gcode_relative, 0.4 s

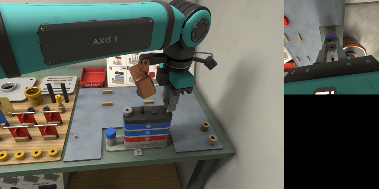R 683 -119 168, 0 0 -100, -46 -89 0, 27. Camera 337 -333 512, 57 53 -63, 71 -70 5

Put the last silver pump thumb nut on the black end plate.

G91 G1 X-0.3 Y-0.3 Z-6.0 A0.0 B0.0 C0.0 S18.1
